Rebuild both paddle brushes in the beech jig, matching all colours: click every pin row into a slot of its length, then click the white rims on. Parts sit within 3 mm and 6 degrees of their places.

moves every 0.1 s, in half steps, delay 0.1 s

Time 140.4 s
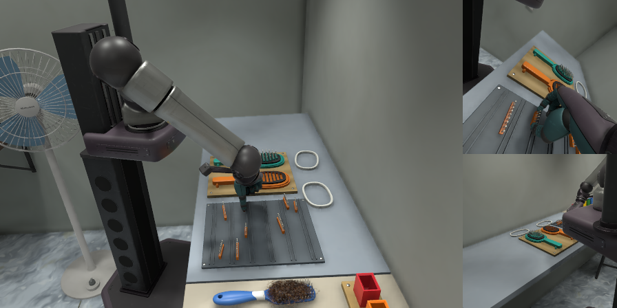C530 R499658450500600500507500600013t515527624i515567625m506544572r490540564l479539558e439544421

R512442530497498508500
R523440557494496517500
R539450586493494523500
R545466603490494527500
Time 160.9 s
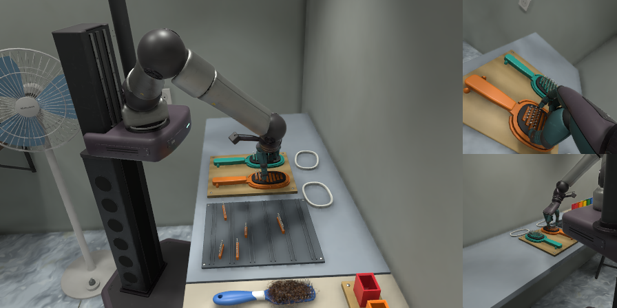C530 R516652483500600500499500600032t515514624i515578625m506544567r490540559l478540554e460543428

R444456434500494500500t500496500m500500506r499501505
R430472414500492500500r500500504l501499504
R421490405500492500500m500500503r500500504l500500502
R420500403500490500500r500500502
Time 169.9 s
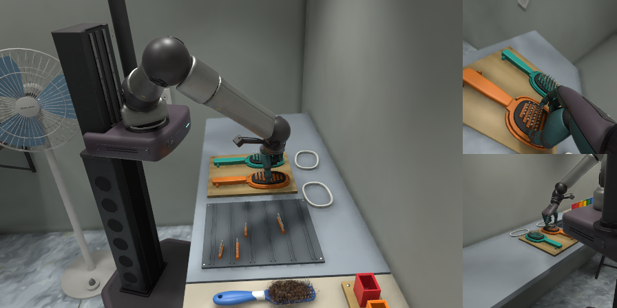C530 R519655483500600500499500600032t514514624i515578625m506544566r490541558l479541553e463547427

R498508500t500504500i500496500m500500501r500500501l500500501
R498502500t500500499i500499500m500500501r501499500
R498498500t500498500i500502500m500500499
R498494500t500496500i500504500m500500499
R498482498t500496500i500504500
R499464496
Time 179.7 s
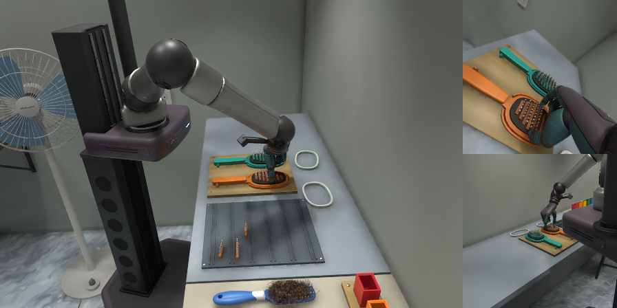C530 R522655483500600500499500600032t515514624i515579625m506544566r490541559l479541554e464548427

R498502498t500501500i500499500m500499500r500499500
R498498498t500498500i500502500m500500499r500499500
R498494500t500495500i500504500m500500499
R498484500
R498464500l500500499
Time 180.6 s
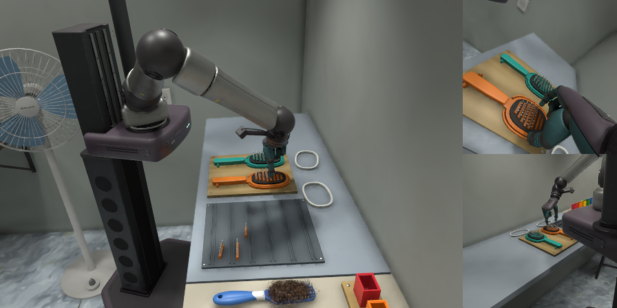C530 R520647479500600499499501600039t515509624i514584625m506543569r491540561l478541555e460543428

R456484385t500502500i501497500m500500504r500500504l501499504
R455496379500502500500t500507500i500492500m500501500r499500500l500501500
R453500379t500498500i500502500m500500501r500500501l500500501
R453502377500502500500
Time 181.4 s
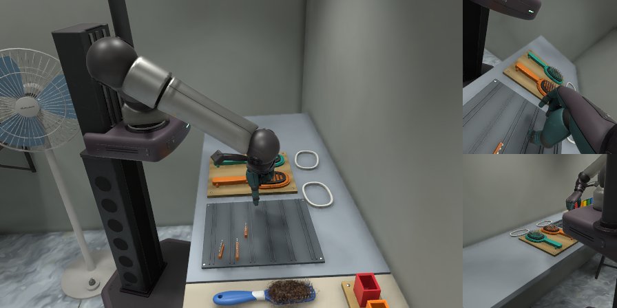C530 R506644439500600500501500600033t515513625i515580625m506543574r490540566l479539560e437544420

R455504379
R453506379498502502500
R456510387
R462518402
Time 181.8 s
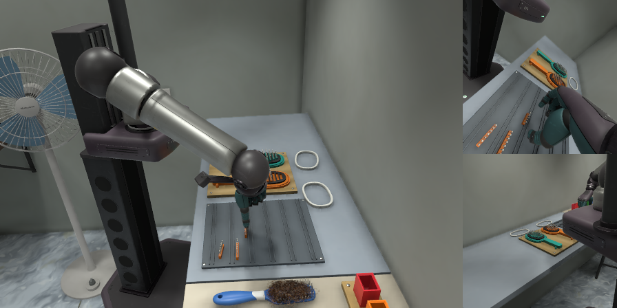C530 R499645418500600500502500600033t515513625i515580625m506543574r490540566l479539560e432548418

R471528428
R481534457
R490530481
R497518496
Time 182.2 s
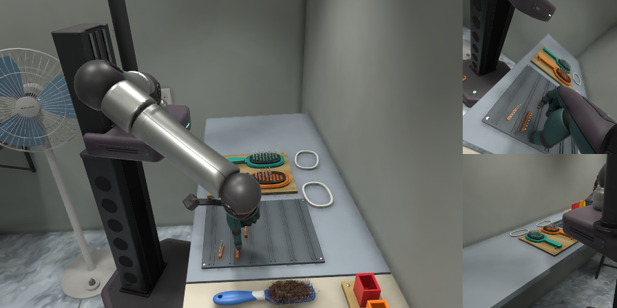C530 R494650406500600500503500600033t515513625i515580625m506543574r490540566l479539560e431554415

hold
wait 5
R499498504
hold
hold
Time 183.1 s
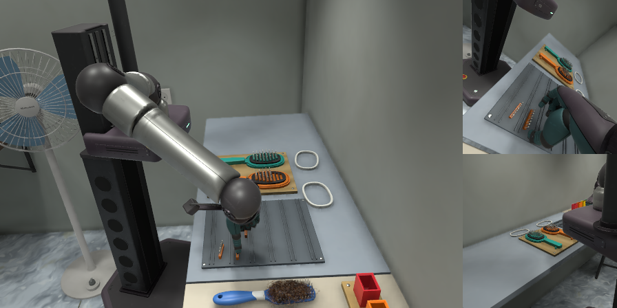C530 R494651406500600500503500600033t515513625i515580625m506543574r490540566l479539560e431555415

hold
R496512503
R492528503t500502500i500499500
R492536503t500503500m500500499r500500499l500500499
R494532501t500501500i500500501m500500501r500501500l500499500
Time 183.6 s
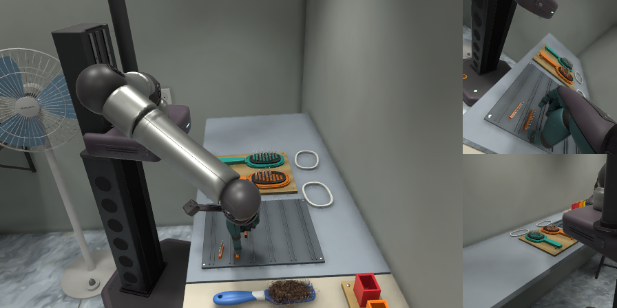C530 R494653406500600500503500600033t515513625i515580625m506543574r490540566l479539560e431556415

R498520502t500501500i500499500r500500501l500499500
Rm500500501r500500501l500500501
hold
Rt500505500i500495500l500501500
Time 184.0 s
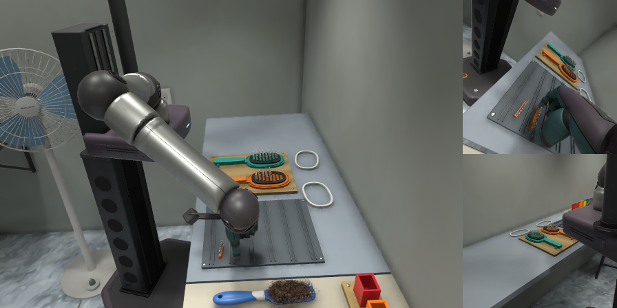C530 R493658406500600500503500600031t515515625i515579625m506543575r490540566l479538560e432558414

hold
Rt500505500
Rt500501500i500499500m500500499r500500499
Rm500500498l501500499
Rr500500498
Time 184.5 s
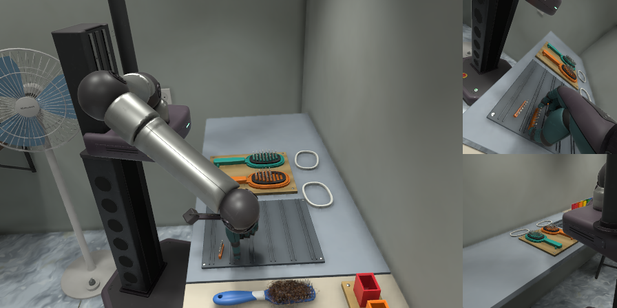C530 R493658406500600500503500600027t515517625i515576626m506543574r490540566l478539560e432558414

Rl500500498
Rt500502500i500497500m500500499l500500499
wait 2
R498476502
R499452506e487478506
R511428528500500502500e492456515
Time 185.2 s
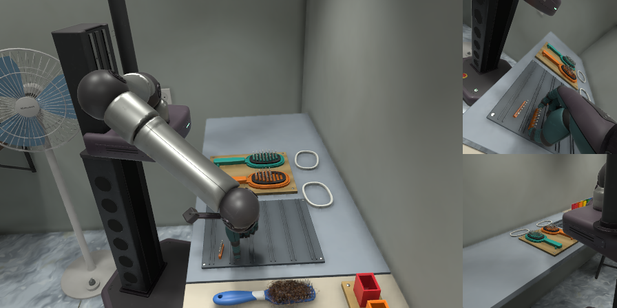C530 R493656406500600500503500600027t515517625i515576626m506543572r490540564l479539558e431558414

R521422555497500506500e505444523
R539436588497500510500e525440527
R548458611494498513500e541450527
R555478624496498514500e553462525
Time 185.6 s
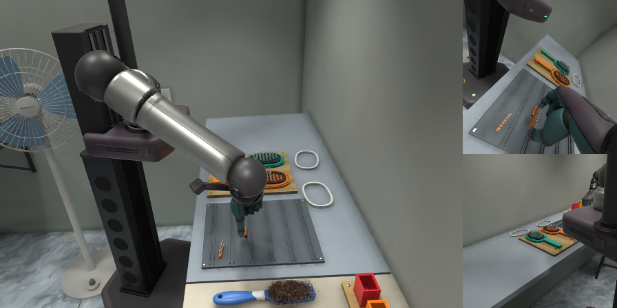C530 R497644415496600498503502600027t515517625i515576626m506543572r490540564l479539558e432549417

R556488628496498514500e561470524
R556494628496500512500
R556494630495500511500
R556496630495500511500
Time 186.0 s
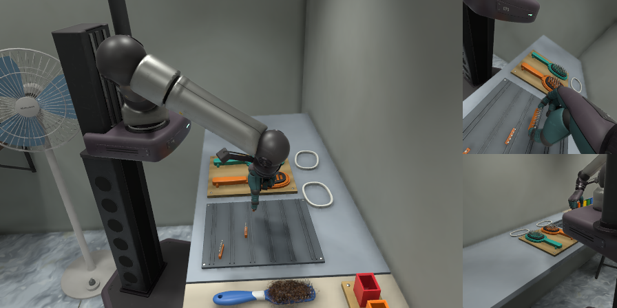C530 R507642437488599496501505600027t515517625i515576626m506543572r490540564l479539558e441544421

R556494630495500511500
R558496628496500512500
R556496628496498512500
R556498628496498512500
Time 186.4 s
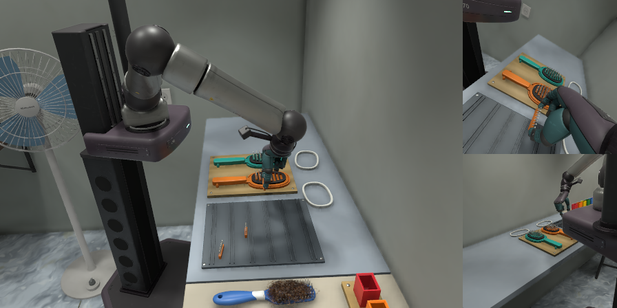C530 R516642458481598492501508600027t515517625i515576626m506543572r490540564l479539558e455541427

R552504626496498512500
R543524608497500510500
R527542586
R511550554
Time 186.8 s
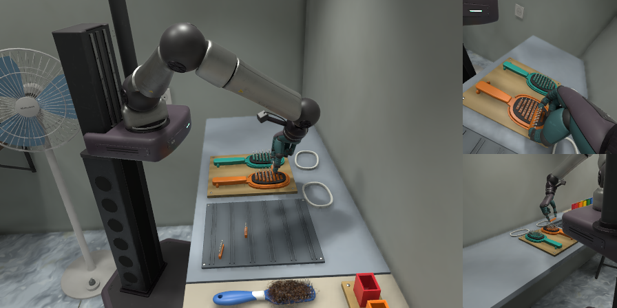C530 R525644478474596490499510599027t515517625i515576626m506543572r490540564l479539558e470542435

R501546526
R495532507
hold
hold
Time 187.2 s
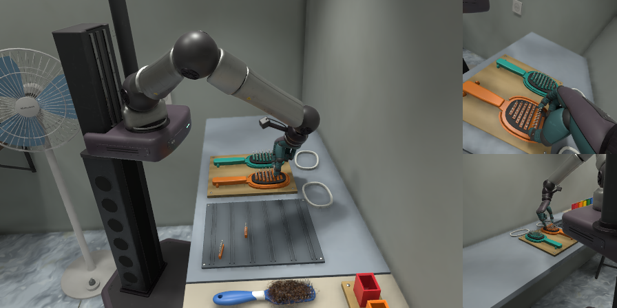C530 R526651483474596490499510599027t515517625i515576626m506543572r490540564l479539558e476546437

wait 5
R498498498
hold
hold
hold
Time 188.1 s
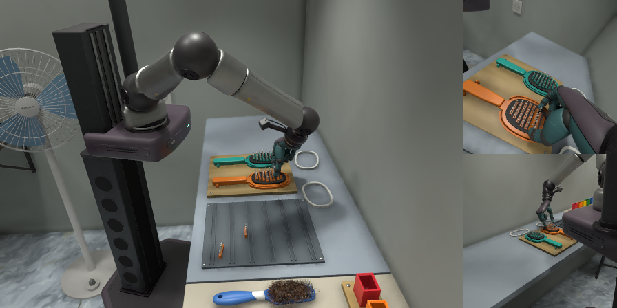C530 R525651483474596490499510599027t515517625i515576626m506543572r490540564l479539558e476547436

hold
R501502504
R503506508
R507508509
R505508509500498498500
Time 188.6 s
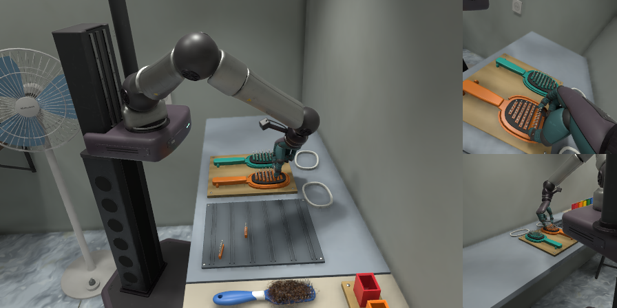C530 R526652483474596490499510599027t515517625i515576626m506543572r490540564l479539558e477547436

R498506502506498487500
R488504496512498471500e453506460
R483504492515498460500e427508442
R481504491516500458500
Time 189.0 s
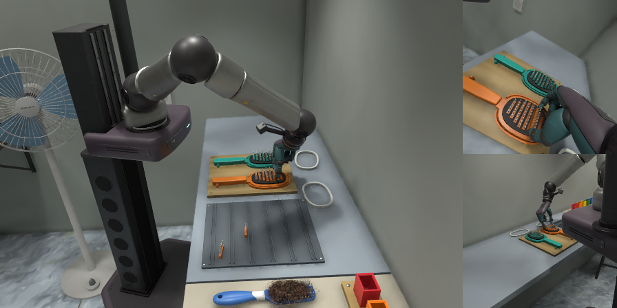C530 R526653484483598493499506600027t515517625i515575626m506543572r490540564l479539558e475548434

R487504494512500469500
hold
hold
hold
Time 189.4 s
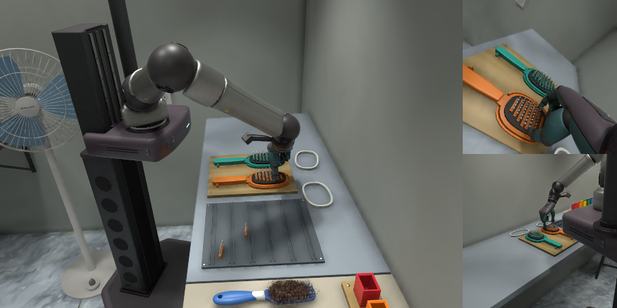C530 R525654483499600500500500600027t515517625i515576626m506543572r490540564l479539558e465550426

hold
R498500502t500504499i501496499
R498504502t500509498i501492498m500500499r500501498l500500499
R498512502t500514497i501487497m500500497r500500497l500500498
R498520500t500515497i501485497
R498518500t501515498m500500497r500500497l501501498
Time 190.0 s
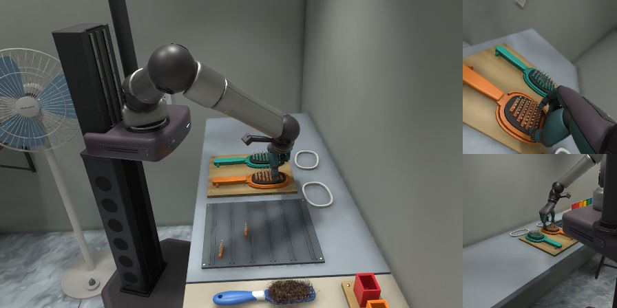C530 R525655483500600500499500600025t514518624i515574625m506543570r490540562l478539557e465550426

Ri502486498m500500497r500500497l501501498
Rm500500497l501501498
Rt502513498i502488498m500500497r500501497l500500498
Rt501507499i501493499m500500497l500500498
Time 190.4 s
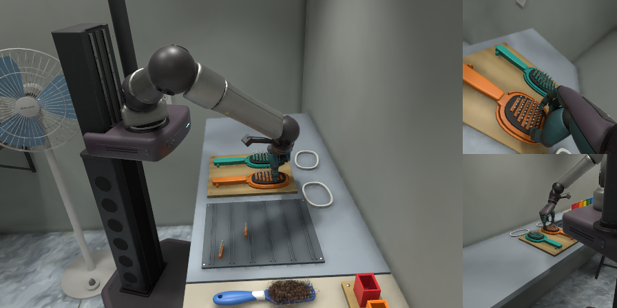C530 R525655483500600500499500600025t514519624i515574625m506543566r490541559l479540554e465551426

Rm500501499r499501499
R498508500t500504500i500497500l500501500
R498502500t500501500i500499500m500500501r500499501l500500501
R498496500t500498500i500502500m500499501
R498494500t500496500i500504500
R498482500
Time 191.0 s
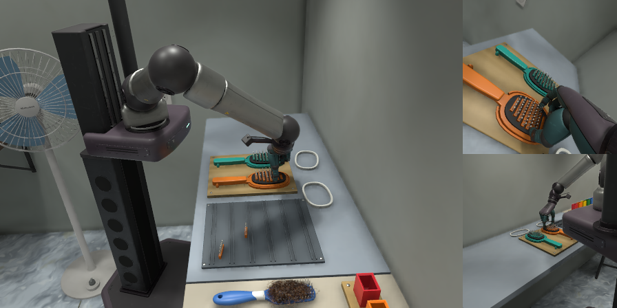C530 R525655483500600500499500600027t514517624i515576625m506544566r490540559l478541554e465551426

R498462500
R488444484m500500503r500500502l500500502
R473436456500504500500m500500505r500500504
R455444424500506500500t501504500i500498500m500500508r500500507l501499505
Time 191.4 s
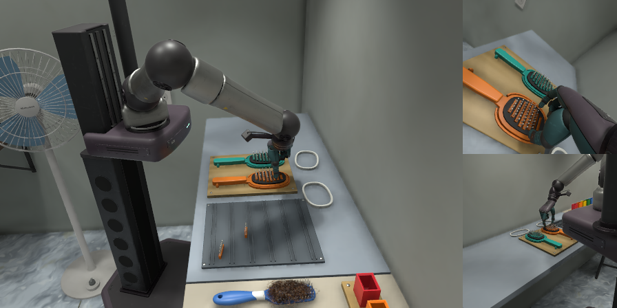C530 R525650483500600500499500600032t514514624i515579625m506543567r490540559l478540554e463548427

R445464398500508500500t501509500i501493500m500500504r500500504l501499503
R436484387500508500500t501502500i500498500m500501503r500500503l501499503
R435498381500508500500t501506500i501494500m500501500r499500500l500500501
R435502381500508500500t500498500i500501500m500500501r500500501l500500501
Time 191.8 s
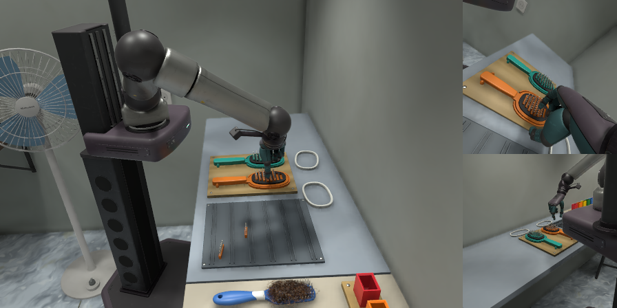C530 R517643468500600500503500600024t515520624i515574625m506543573r490540565l479539558e448542424

R435504381500508500500m500500501
R433502380500508500500r500500501
R433502380500508500500
R433502380500508502500
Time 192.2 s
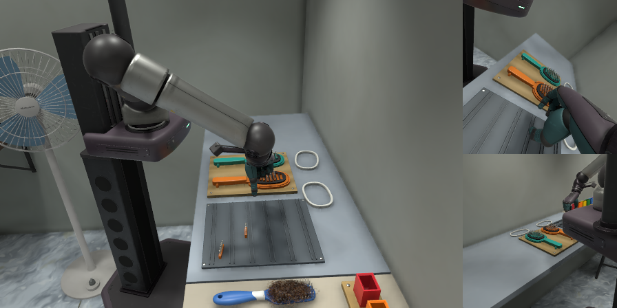C530 R507644450500600500508500600025t515519624i516575625m506543574r490540566l479539559e434543421

R435504381500508502500
R435504381498508502500
R435504381498508500500
R438510389498508500500
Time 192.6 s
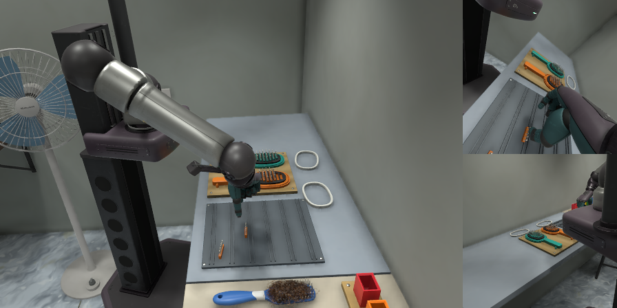C530 R495644427500600501513499599026t515518624i516575625m506544574r490540566l479539559e424545419

R444518400e470534486
R457528426500504500500
R474536454
R486532480
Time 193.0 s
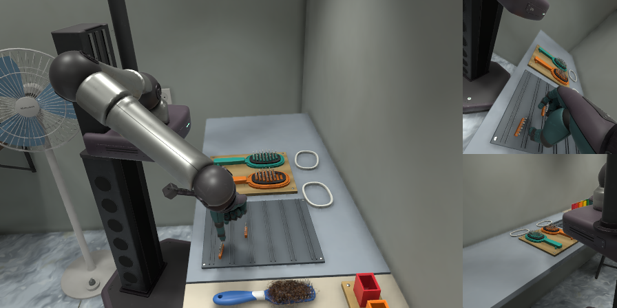C530 R485647409500600500517500599026t515518624i516575625m506544574r490540566l479539559e418550417

R495520493
hold
hold
hold
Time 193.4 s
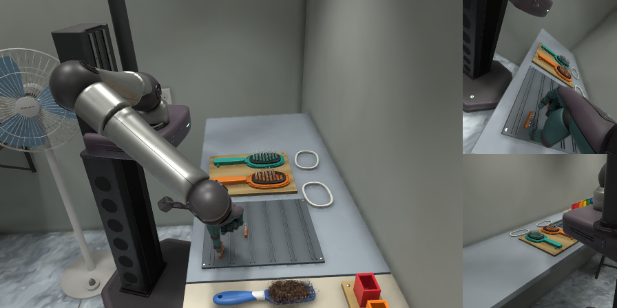C530 R484651406500600500517500599026t515518624i516575625m506544574r490540566l479539559e418553416

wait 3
R499498504
hold
R499498504
hold
hold
R498514504
R494528503i500501500
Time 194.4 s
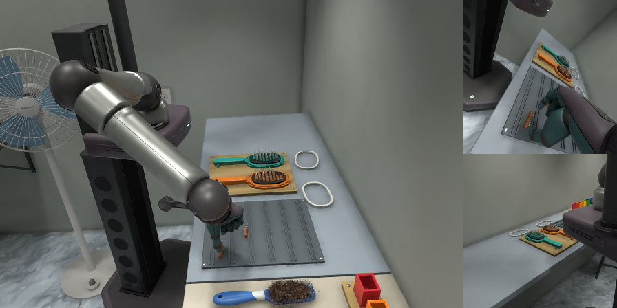C530 R484651406500600500517500599026t515518624i516575625m506544574r490540566l479539559e418553416

R494536503t500502500i500500501m500500499r500500499
R496532503i500499500m499500500r500501500
R499520504i500499500m500500499r500500499
Rt500500501m500500501r500500501
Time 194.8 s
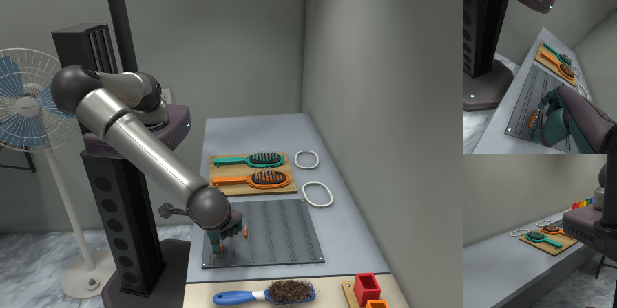C530 R483656407500600500517500599026t515519624i515576625m506544574r490540566l479539559e419556415

R500502502t500501500i500499500m500500499r500500499
Rt500504500i500497500m500500501r500500501
Rt500506500
Ri500497500
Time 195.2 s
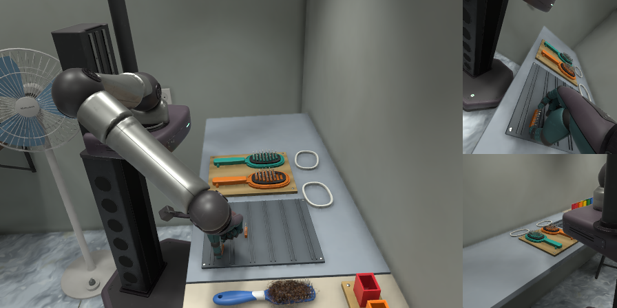C530 R483658407500600500517500599024t515520625i516575625m506544574r490540566l479539559e419557414

Rt499501500i499500500
Rt500500499i500499500m500500499r500500499
Rm500500498r500500498l500500499
Rt500502500i500498500
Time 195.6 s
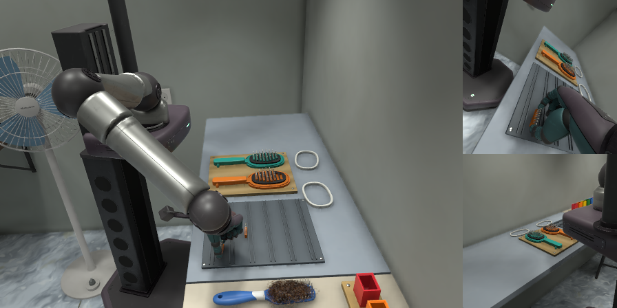C530 R483658407500600500517500599020t515523625i515573625m506544574r490540566l479539559e419557414

hold
Rm500500499
hold
hold
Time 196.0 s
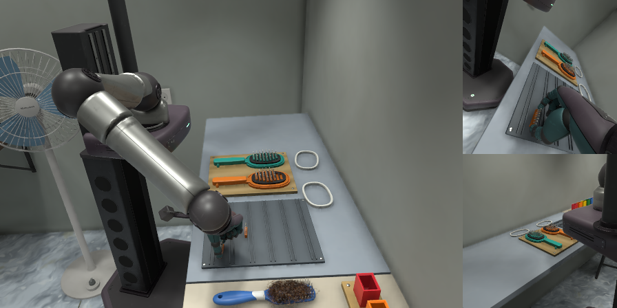C530 R483658407500600500517500599020t515523625i515573625m506544572r490540565l478539558e419557414

R500476502i500498500l501500499
R501452506500500502500r500501499
R510424519498498504500
R521412539497496506500
R540426568497494510500
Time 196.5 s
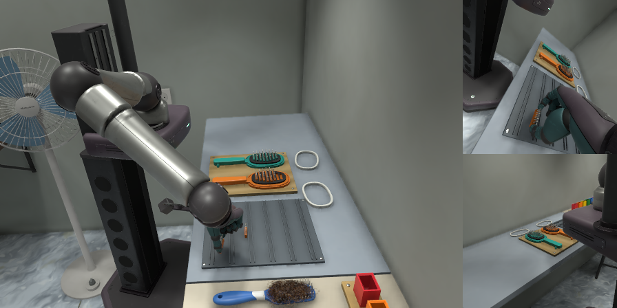C530 R483653407500600500517500599020t515523625i515573625m506544572r490540564l479539558e419552416

R557450592498494512500
R569474610498494512500e559470514
R572486616498494512500e565480510
R572494618496492512500
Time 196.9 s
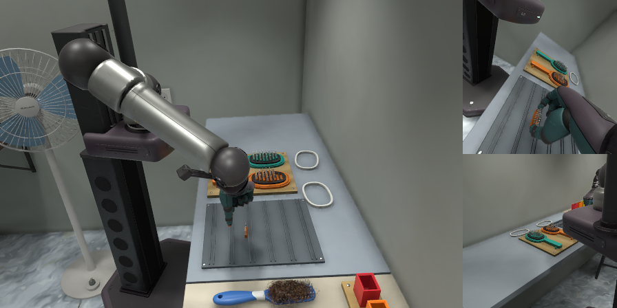C530 R492642420493600498513503599020t515523625i515573626m506543572r490541564l479539557e425543420

R572496618496492512500
R572496618497492510500
R572496618497494510500
R571494620497494510500
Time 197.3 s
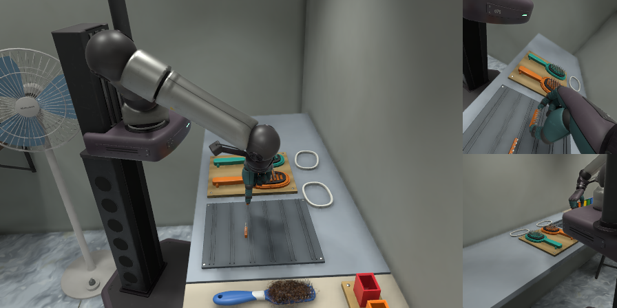C530 R504641440487599496509505599020t515523625i515573626m506543572r490541564l479539557e439541422

R572494618496494512500
R572496618496492512500
R572498618496492512500
R570504618497492510500
